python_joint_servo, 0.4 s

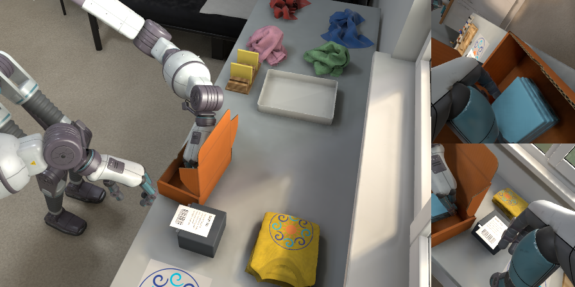R joints 70 73 -49 118 62 -59 28, 668 -355 938, 0 0 -100, 96 28 0, 44, tips 21 26 153, 30 90 154, 5 91 154. L joints 73 16 -53 80 66 -64 -63, 782 -105 772, 32 -5 -94, 16 99 0, 62, tips 22 0 153, 21 -110 154, 9 -56 78. Torso joints 448. Base. Camera 1067 -850 1830, -21 63 -75, 95 32 0
right.servo_j([1.229, 1.279, -0.849, 2.054, 1.080, -1.029, 0.481])
right.gripper.move(0.044)
right.move_thumb(0.021, 0.026, 0.153)
right.move_index(0.030, 0.090, 0.154)
right.move_middle(0.005, 0.091, 0.154)
left.servo_j([1.267, 0.277, -0.920, 1.393, 1.147, -1.120, -1.106])
left.gripper.move(0.062)
left.move_thumb(0.022, 0.000, 0.153)
left.move_index(0.021, -0.110, 0.154)
left.move_middle(0.009, -0.056, 0.078)
torso.move(0.448)
base.move(0.000, 0.000, 0.000)

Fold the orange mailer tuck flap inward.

right.servo_j([1.229, 1.280, -0.849, 2.054, 1.081, -1.029, 0.482])
right.move_thumb(0.021, 0.025, 0.153)
left.servo_j([1.314, 0.294, -0.919, 1.449, 1.165, -1.167, -1.047])
left.gripper.move(0.075)
left.move_thumb(0.022, 0.008, 0.153)
left.move_index(0.021, -0.121, 0.154)
left.move_middle(0.009, -0.053, 0.089)
